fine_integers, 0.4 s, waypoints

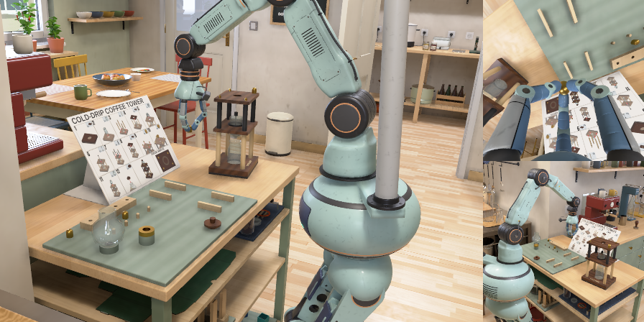R 450 -201 242, 0 0 -100, 98 19 0, 11, tips 0 -12 145, 12 7 146, -12 8 146. Base. Camera 262 1290 657, 1 -94 -33, -100 -3 4
44959,-20090,24170,-19953,-24244,26,1122,0,-1250,14543,1223,681,14606,-1219,754,14591,0,0,0

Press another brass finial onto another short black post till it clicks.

41390,-32183,31636,-22384,-22050,132,1173,0,751,13343,-1567,-817,12515,1468,-824,12598,-5,-4,-1
